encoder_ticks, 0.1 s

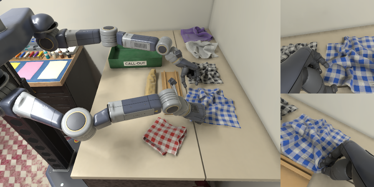R joints 10 80 -70 26 77 -48 12, 773 -109 16, 2 29 -96, 100 7 4, 0, tips 14 41 125, 24 50 126, 7 52 125, -10 42 61, -22 40 55. L joints 5 86 -84 23 80 -44 44, 796 69 51, 12 -44 -89, -96 -26 0, 30, tips 15 -14 124, 15 -73 125, 6 -44 74, -10 -41 66, -21 -39 59. Torso joints 563. Base. Camera 602 -599 641, -8 71 -70, 100 4 -7
2167,2961,1247,2345,2927,1505,2185,0,14,41,125,24,50,126,7,52,125,-10,42,61,-22,40,55,2105,3025,1096,2313,2964,1548,2544,30,15,-14,124,15,-73,125,6,-44,74,-10,-41,66,-21,-39,59,563,0,0,2048

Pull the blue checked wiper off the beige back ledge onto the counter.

2163,2958,1248,2337,2929,1506,2179,0,16,56,120,22,44,123,6,47,123,-10,42,61,-21,41,55,2096,3024,1101,2295,2969,1546,2531,27,15,-20,124,16,-67,124,7,-44,74,-10,-41,66,-21,-39,59,563,0,0,2048
